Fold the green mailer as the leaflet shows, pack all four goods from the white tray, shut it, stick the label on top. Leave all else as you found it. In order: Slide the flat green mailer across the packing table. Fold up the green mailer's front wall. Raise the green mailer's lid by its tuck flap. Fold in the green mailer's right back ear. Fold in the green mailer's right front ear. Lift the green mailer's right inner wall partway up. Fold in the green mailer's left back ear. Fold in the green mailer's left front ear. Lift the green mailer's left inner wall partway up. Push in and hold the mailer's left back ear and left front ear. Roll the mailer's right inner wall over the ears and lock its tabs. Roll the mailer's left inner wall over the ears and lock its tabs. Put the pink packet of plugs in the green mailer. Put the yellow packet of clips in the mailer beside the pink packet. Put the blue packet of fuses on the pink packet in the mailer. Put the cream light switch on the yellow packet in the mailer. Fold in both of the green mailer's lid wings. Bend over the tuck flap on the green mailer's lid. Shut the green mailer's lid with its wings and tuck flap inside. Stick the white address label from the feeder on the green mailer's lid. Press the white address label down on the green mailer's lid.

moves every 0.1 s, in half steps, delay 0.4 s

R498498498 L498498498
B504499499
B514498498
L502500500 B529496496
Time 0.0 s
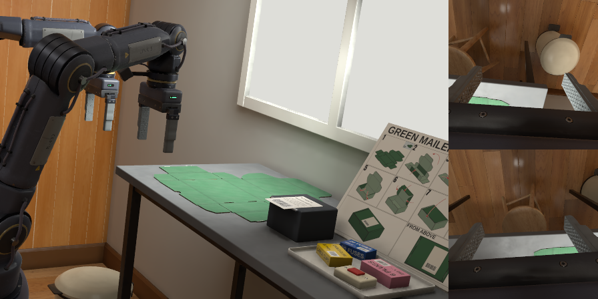C511 R470581640500600500445500583110e429535575 L425591727500600500445500583110e352537699

B542494495
R504502501 B552491493
B556490492
B558491492
B558491492
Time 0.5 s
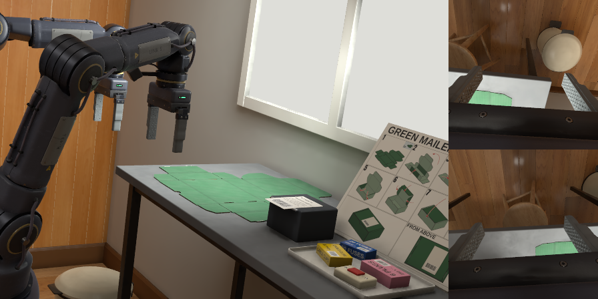C511 R477580643500600500446500584110e434535577 L433591729500600500446500584110e358537701

B552492493
B544493494
B532495495
B518497497
hold
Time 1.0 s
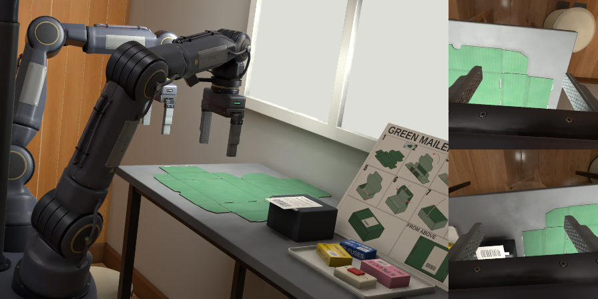C511 R507581652500600500448500586110e461535588 L466591740500600500448500585110e389537714

hold
hold
hold
hold
hold
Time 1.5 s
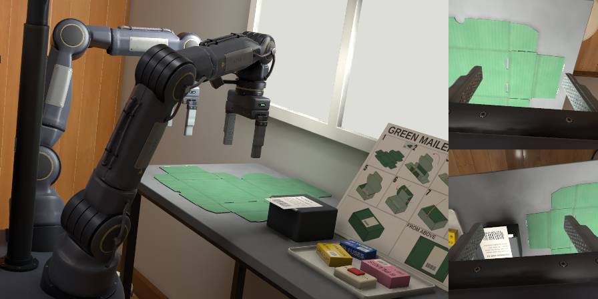C511 R518581655500600500449500586110e473535592 L478591743500600500449500586110e403536719

hold
R498496498 L498494498
R498482498e500484502 L498482498e502484500
R498464500e500466502 L500466498e502466500
R498454500e502456502 L500454498e502458502
R500450498e502458502 L498450498e502458502
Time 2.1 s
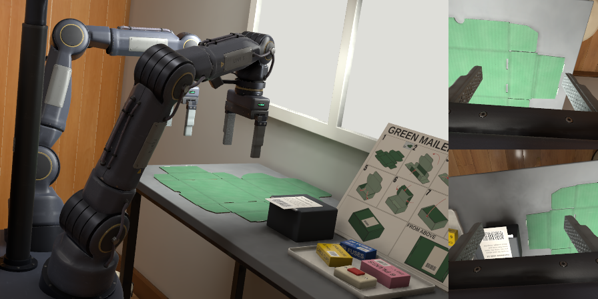C511 R518581655500600500449500586110e474535592 L478591743500600500449500586110e403537719

R500450498e502458502 L498450500e502458500
R498460498e500458500 L498458500e502458500
R498478498e500466498 L500478498e500466502
hold
hold
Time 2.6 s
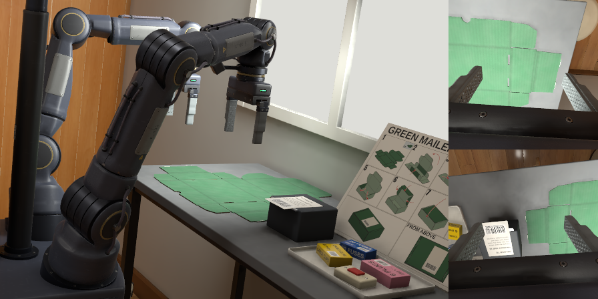C511 R518572655500600500449500586110e474527592 L478582743500600500449500586110e403529719

L498498500
hold
hold
R486516510502500498460 L513508496500500500470
R471536523503500495460 L529520493
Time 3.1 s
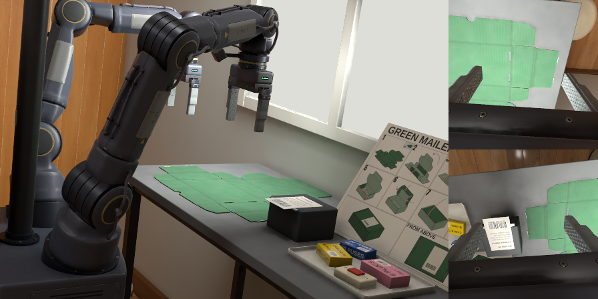C511 R518566655500600500449500586110e474520592 L478577743500600500449500586110e403522719

R457552535505500493460 L545532491
R448564543505500491460 L555538489
R441572548507498491460 L565544487
R441574550507498491460 L571548486
R439576551506500489460 L573550486500498498500
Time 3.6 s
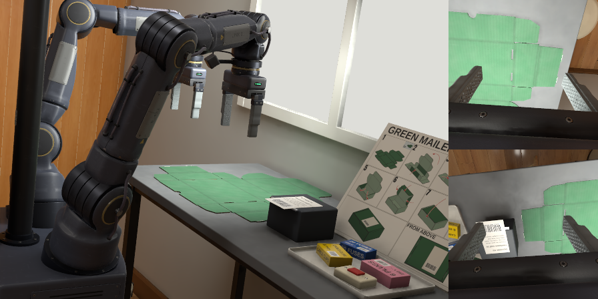C511 R514572659502600501449500586099e473520591 L482580743500600500449500586110e406522720

R439574551506500489460 L571548486
R441572548507498491466 L565544487
R449564545507498493500 L555538489
R457550535505500493500 L543530493
R468538526503500495500 L534522494
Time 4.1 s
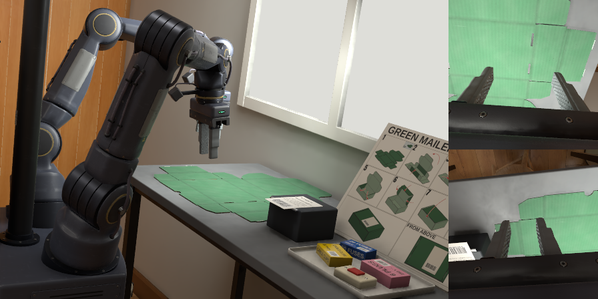C511 R499592673512599506449501586027e472520594 L501593740500600500448500586080e423528722

R482518511 L515510495
R494504503502500500500
R498498498 L498498498
hold
hold
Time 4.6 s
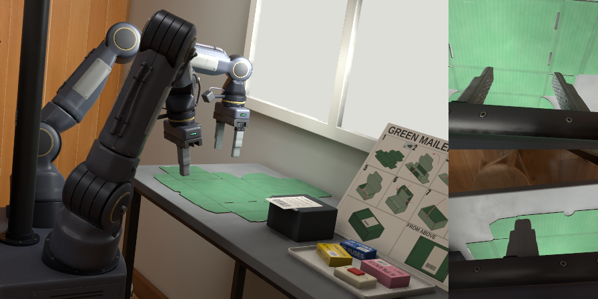C511 R487607683518598510448501585000e473520603 L514602738500600500448500586080e437534722

hold
hold
L498496498
hold
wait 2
R494498501 L502522500
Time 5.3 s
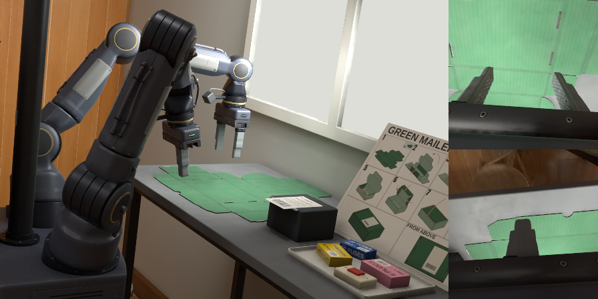C511 R487607683518598511448500586000e473520604 L514602737500600500448500586080e437535722

R488498502 L504550499500498500500
R487498504 L506572501
R485498505 L509576503
R483500505 L509568503
R483500505 L506554501
R481498507 L502532500502500500500
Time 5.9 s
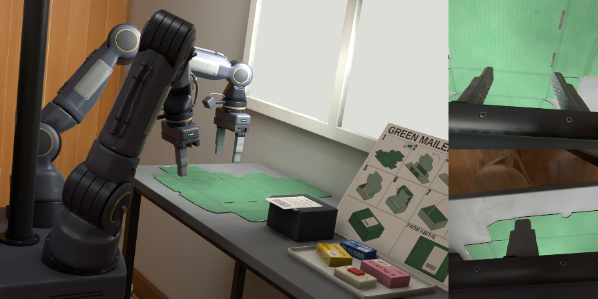C511 R486606683518598511448500586000e473520604 L514607737500600500448500585080e438536722

R479498508 L498516500
R477500508 L498510498
R475500508 L500510500
R473498510 L500508500
R471498511 L496510501
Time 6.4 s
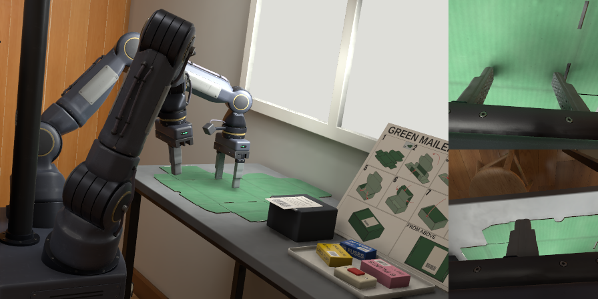C511 R482606685518598511448500586000e472520606 L516623738500600500448500585080e443540724

R471500511 L483512507
R472500513 L468512513
R472498513 L454512518
R469498511 L449512521
R471498511 L447512521
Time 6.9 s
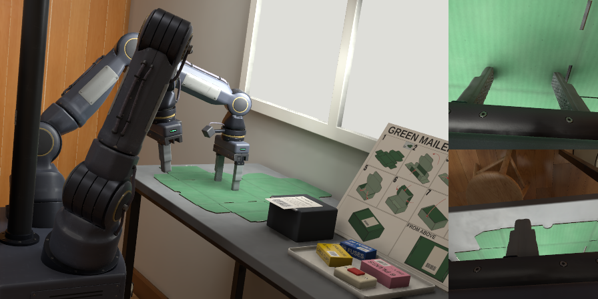C511 R475606688518598511448500586000e471519609 L516624738500600500448500585080e443540724

R473498510 L449512521
R475500510 L449512521
R475500510 L447512521
R477498510 L447512521
R481498507 L447512521
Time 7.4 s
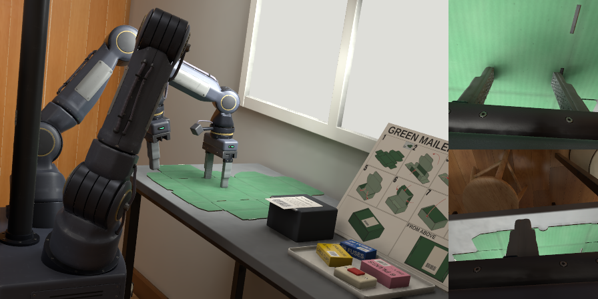C511 R468606691518598511448500586000e469519613 L508624742501600501448500585080e436536726

R483498507 L449512521
R483498505 L449512521
R485500505 L449512521
R487500504 L449512521
R489498506 L451512520
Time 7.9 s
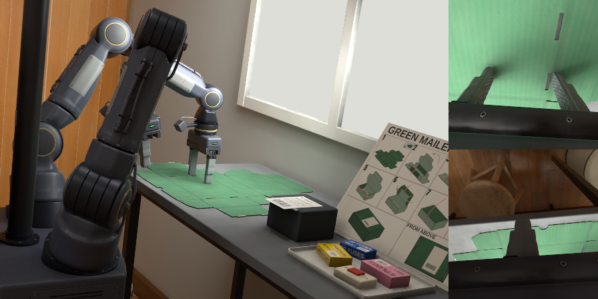C511 R462606694518598511448500586000e468520617 L495624747501600501448500585080e425532728

R488498504 L456512515
L467512511
hold
hold
hold
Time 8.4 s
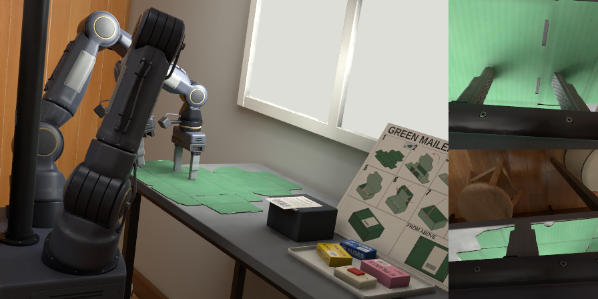C511 R458606695518598511448500586000e467520618 L485624752501600501448500585080e419530728

L477510506
L462510512
L454512516
L452512516
L452512516
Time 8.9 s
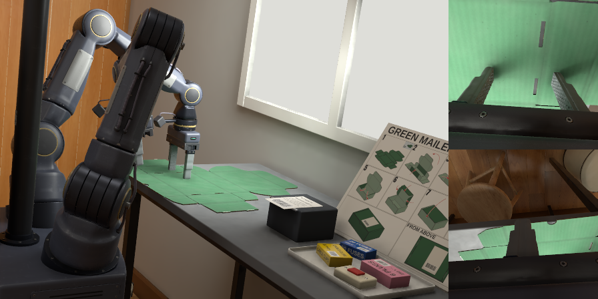C511 R458606695518598511448500586000e466520619 L482624753501600501448500585080e417529729

L456512515
L469512511
hold
hold
L490510502
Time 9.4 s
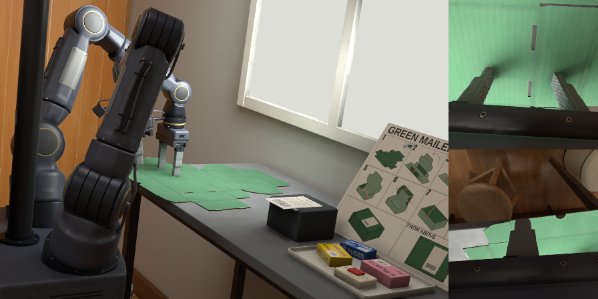C511 R458606695518598511448500586000e466520619 L474624756501600501448500585080e411527728

R500502500 L492508501
R504518499502498498500 L498494500
R508536501503496493500 L512480500500498502500
R512554500505494491500 L544478497500496500500
R518566499507494491500 L570490495500494500500
R520568501507494493500 L580500495
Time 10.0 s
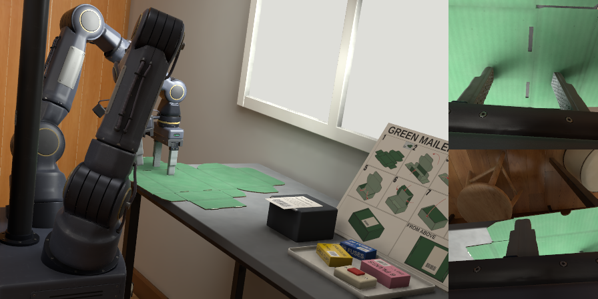C511 R458607695518598511448500586000e467520619 L471624758501600500448500585080e409527728

R519562503505494493500 L576504496500496500500
R517550505 L560504496500496500500
R513536506 L542504497500496500500
R509520503 L524506498
L508508499
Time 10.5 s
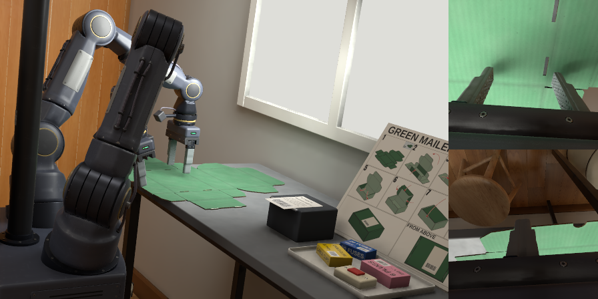C511 R462622696524596516444500583000e466521624 L483622757500600500445500583080e418530729

L500510498
L498510498
L498510498
L498514498
hold
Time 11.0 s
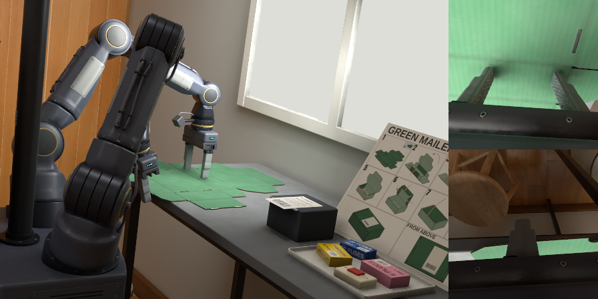C511 R465630697525595517443500582000e466523630 L494624757499600500443500582080e427534731

hold
R502494502
R503488504
R503476504
R502462502
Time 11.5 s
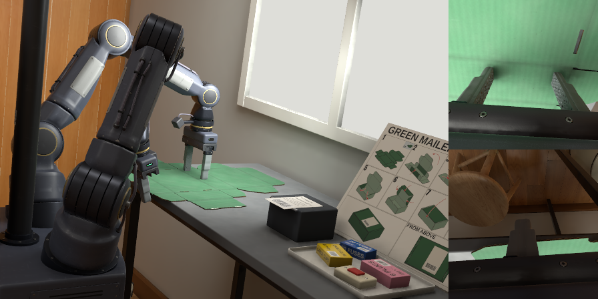C511 R465630697525595517443500582000e466523630 L494624757500600500443500582080e427534731

R507444505502500500500
R511430508
R519418515
R528410520
R534414525
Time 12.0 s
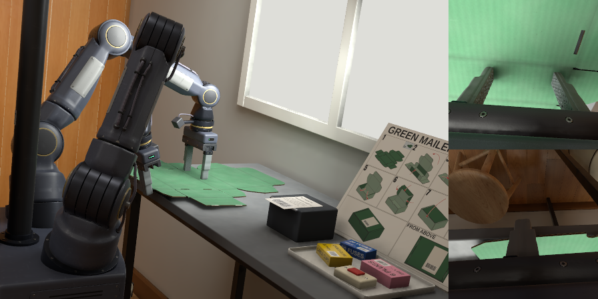C511 R466624698525595517443500582000e467522627 L494624757500600500443500582080e427534731

R539420528
R539434528
R534450523
R511486506
R486522488
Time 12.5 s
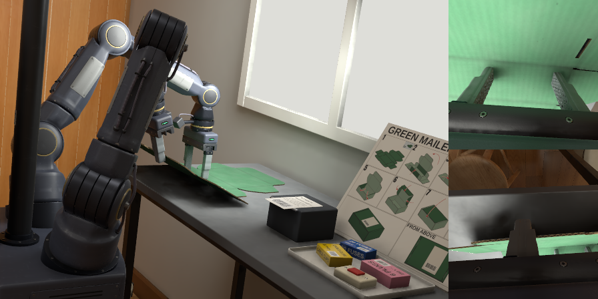C511 R472602702525595518443500582000e468520619 L494624757500600500442500582080e427534731

R466554475 L495516497500502500500
R457578471 L495512497
R459598472 L494500499
R466606475e498508535 L489486496
R477594482 L473468484
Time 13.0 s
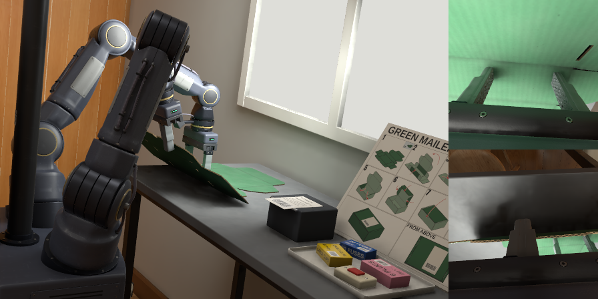C511 R475598704525595518443500582000e469521619 L494624757500600500442500582080e427534731

R486576486 L456456469
R490548491 L440468457
R493532493 L431486449
R495514497 L438508455
L449522464
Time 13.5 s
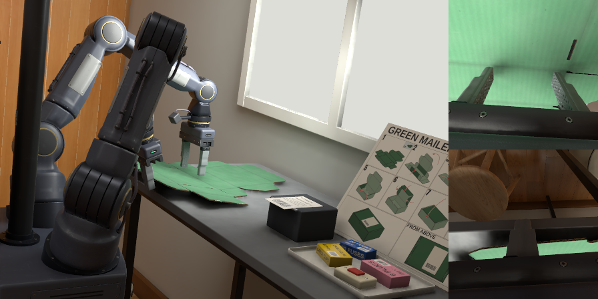C511 R466624698526595518443500582000e467522625 L490620755500600500443500582080e424532729

L470528477
L486526490
L495522497
L500514498
L500510498
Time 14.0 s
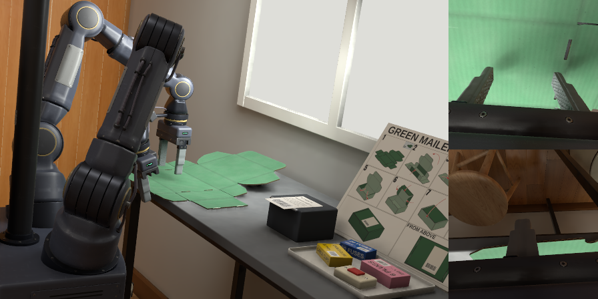C511 R465630697525595518443500582000e466523630 L475621744500600500443500582080e409525724

L500512498
L500516498
L500518498
L500520498
hold
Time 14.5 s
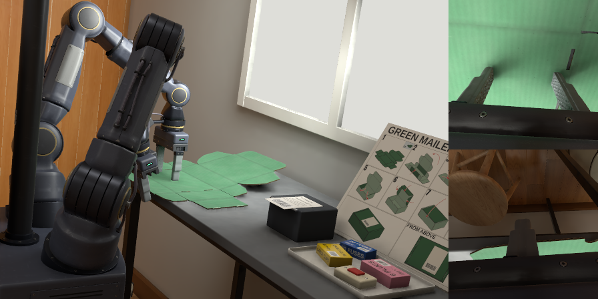C511 R465630697525595518443500582000e466523630 L474624744500600500443500582080e410525724

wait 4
R502500502
hold
hold
hold
R506494501
R511490502500498500500
R511484502
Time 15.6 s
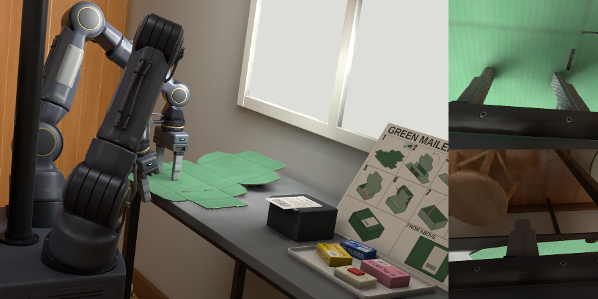C511 R465630698525595518443500582000e467523630 L474624744500600500443500582080e410525724

R505478503
R507470507507500503500
R510464511513500508500
R514458514514500512500
R519456519512500514500
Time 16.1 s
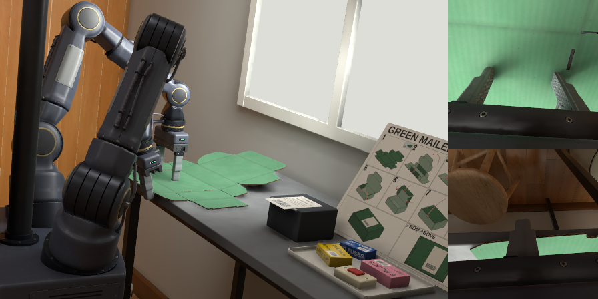C511 R467628698525595518442500581000e468523629 L474624744500600500443500582080e410525724

R526456524509500515500
R533460527505498515500
R539468526497496517500
R545474527491496518500
R545486527489496518500
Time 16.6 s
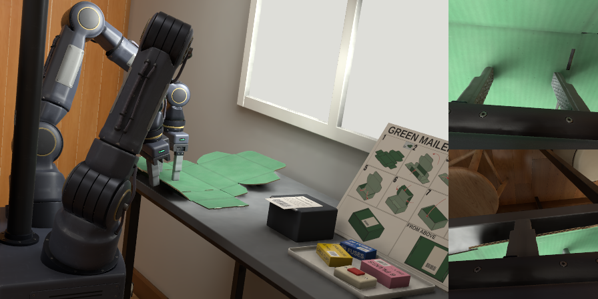C511 R470618701516595526443487581000e471521620 L474624744501600500442500582080e410525724

R543496525487496518500
R536506524488498516500
R530512521490498514500
R523512515
R513508508498500502500
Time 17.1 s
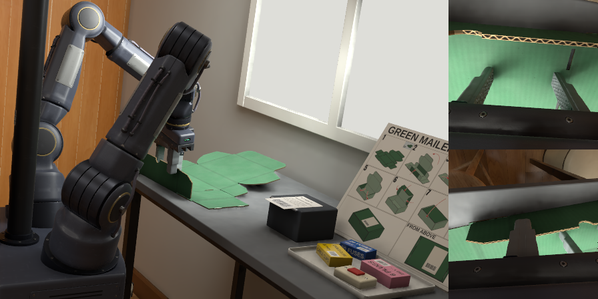C511 R480612707499598520443483580000e481525622 L474624744501600500442500582080e410525724

R497496492
R484482476
R475468458504500501500
R476462443507500503500
R491464435509500505500
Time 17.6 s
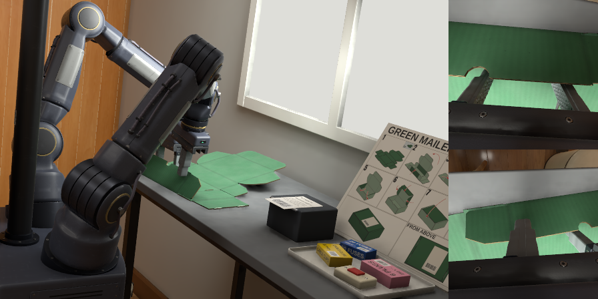C511 R485614711490599514443483580000e487531629 L474624744500600500442500582080e410525724

R501466433509500507500
R505480457507500507500
R501492484
hold
R498500500
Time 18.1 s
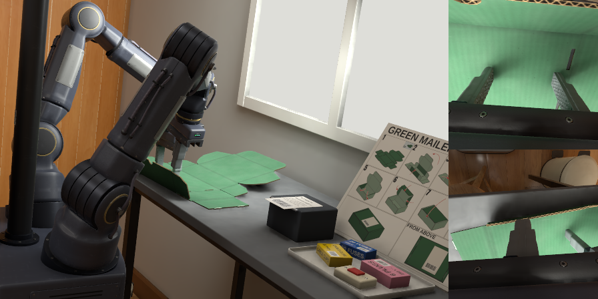C511 R481605697487597519444477579000e484525614 L474624744500600500442500582080e410525724

hold
hold
R542498495510502498500
R585496488520502499500 L498520498502502500500
R610496488524504500500 L498518498509502490500
R608498501526506500500 L498518498515502479500
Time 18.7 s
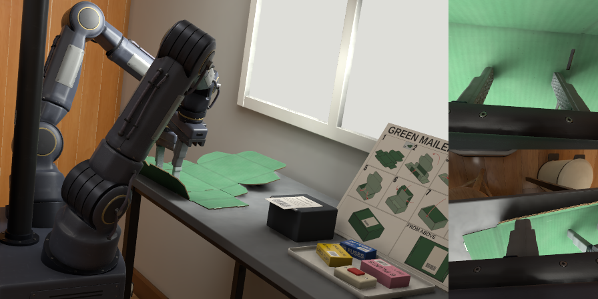C511 R481604694485597522444474579000e483524607 L474624744500600500442500582080e410525724

R609502523524506498500e541524493 L498518498520502474500
R606506543522506498500 L498516498522502474500
R597510561518506499500 L496518499520502474500
R591510570516506497500 L496518499520500474500
R588512577514506498500 L496518501520500476500
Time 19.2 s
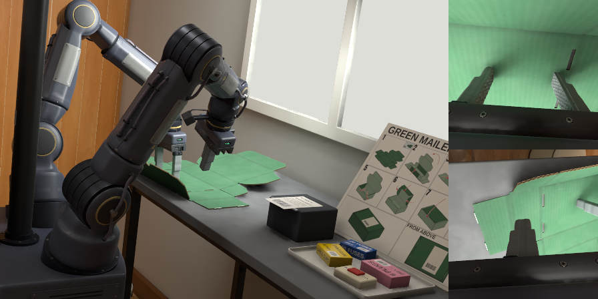C511 R502603692486592538446461575000e486525600 L474624744508599506442500582080e406524723

R587512575514508498500 L496518501521500478500
R580512568514506498500 L496518501519500481500
R567510560512506498500 L496518501515500483500
R560508555512506498500 L496518501514500486500
R555508554510504496500 L496518501514500488500
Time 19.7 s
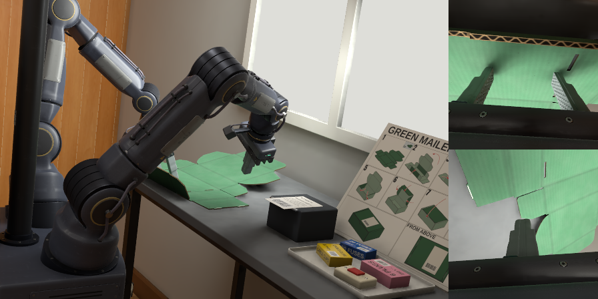C511 R529605708490584553450450570000e501536609 L474623744535591525442500582080e395521717

R553508550510504496500 L494520501513500490500
R551510552510504498500 L496518501511500490500
R552520568512506498500 L496518501508500497500
R547530588512506498500
R529538590510506498500 L498520500
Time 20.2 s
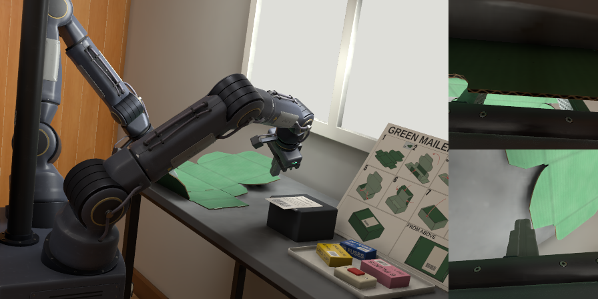C511 R548608724494578562452443567000e511549622 L474623743552577537442500582080e391520714

R512542587508506499500
R503532568508504497500
R499526553
R498512527
R499506508502502500500
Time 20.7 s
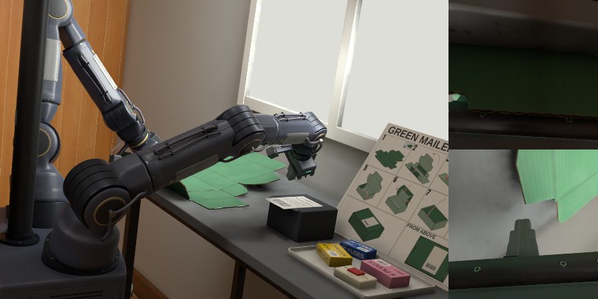C511 R560615744498572569454438563000e514569641 L474623743558571541442500582080e391520715

R502498500
R500498500500500500500
R498498500
hold
hold
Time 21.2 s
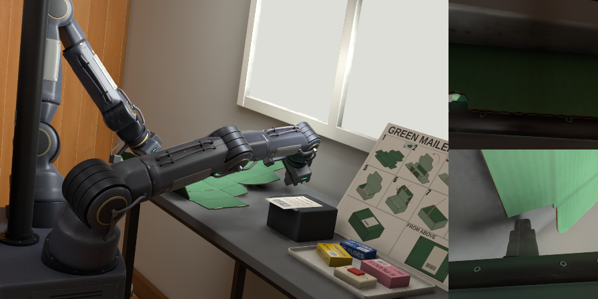C511 R561621755500569572455436562000e511581653 L474623743558571541442500582080e391520715

R488500516502502498500
R477498532503506495500
R474498537505506493500
R480496528505506495500
R485488519506504499500
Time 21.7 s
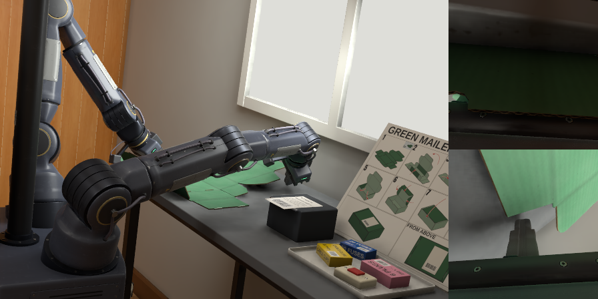C511 R561621755500570572455436562000e510581653 L474623743558571541442500582080e391520715

R489472510507502503500
R486450500507500505500
R478430491507498507500
R469412483508496509500
R459408474508494513500
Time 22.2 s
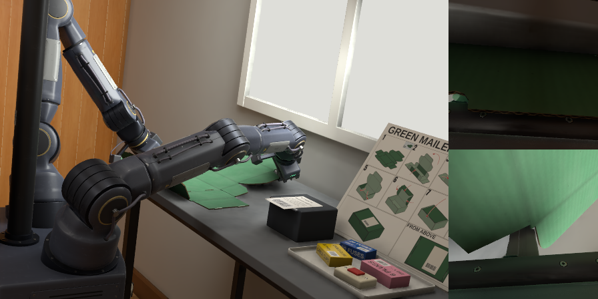C511 R555619763506566575456434561000e508576654 L474623743558571541442500582080e391520715

R445402464507490515500
R434404458503486518500
R421414450501484520500e500444439
R410422444499480520500e497446434
R396432436497478519500e493446432
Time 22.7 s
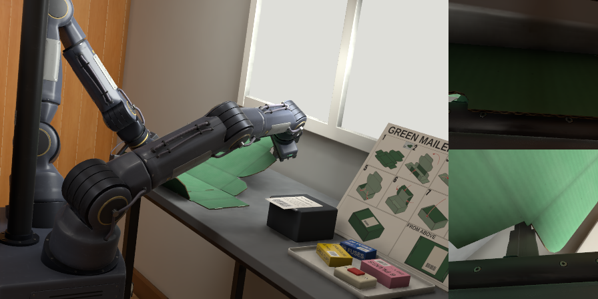C511 R549601760499561579459428556000e508565647 L474623743558571541442500582080e391520715

R390446433497476519500
R387464429495478517500
R385480428494478515500
R389498429494480513500
R396512432492482511500
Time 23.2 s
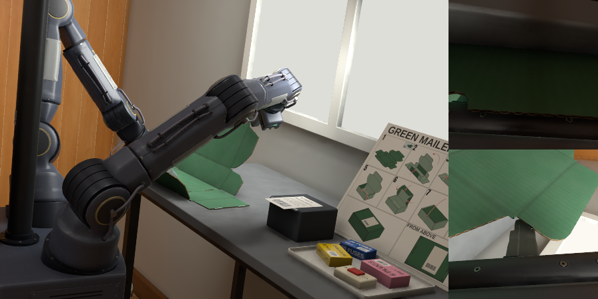C511 R527579746477558578464421549000e507548629 L474623743558571541442500582080e392520715

R400526435493486509500
R407536440497492505500
R420544444498496502500
R436546454
R461532472
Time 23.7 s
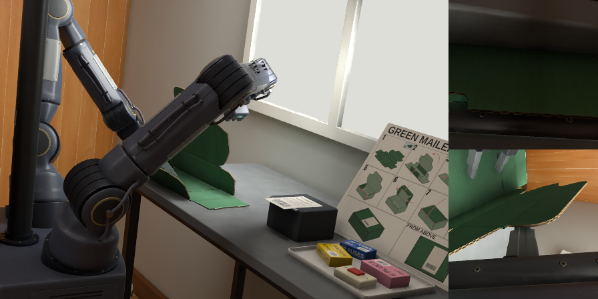C511 R497575727456558569466418547000e503538611 L474623743558571541442500582080e391520715

R493506495
R537474526
R576450554
R608448575501506496500
R628458586505512493500e535540577 L496520501
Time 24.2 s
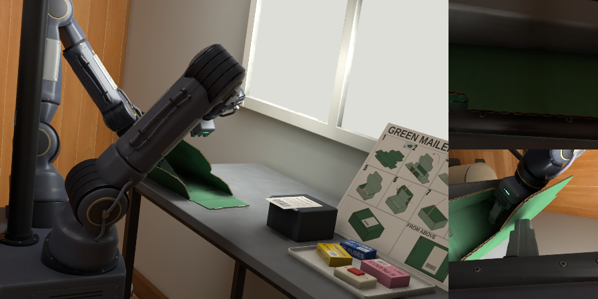C511 R478585714452557567467418547000e498533599 L474623743558571541442500582080e392520715

R618482578507514493500e534546573 L494522503494500515500
R608504567505514493500 L496522503489500522500
R593510562505512493500 L496522503488500524500
R589520560507512493500 L496522503488500524500
R584532557507514491500 L496522503488500524500
